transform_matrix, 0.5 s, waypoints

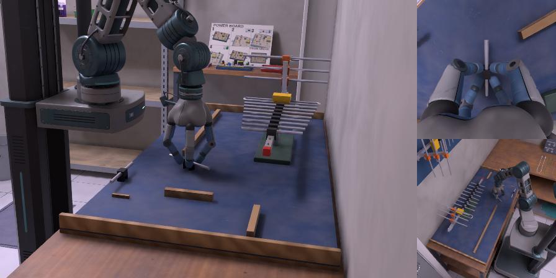R 429 -278 41, -1 0 -100, 97 25 -1, 25, tips 0 -22 158, 22 0 157, 0 22 157, -21 0 157. Base. Camera 696 -1388 445, -18 94 -29, 98 20 3
matrix: -0.254 0.967 -0.007 0.429 0.967 0.254 0.000 -0.278 0.002 -0.006 -1.000 0.041; gripper: 0.025; thumb: 0.000 -0.022 0.158; index: 0.022 0.000 0.157; middle: 0.000 0.022 0.157; ring: -0.021 0.000 0.157
base: 0.000 0.000 0.000

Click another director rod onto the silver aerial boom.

matrix: -0.258 0.966 -0.007 0.431 0.966 0.258 0.000 -0.278 0.002 -0.006 -1.000 0.049; gripper: 0.009; thumb: 0.000 -0.014 0.154; index: 0.010 0.000 0.152; middle: 0.000 0.011 0.152; ring: -0.010 0.000 0.152
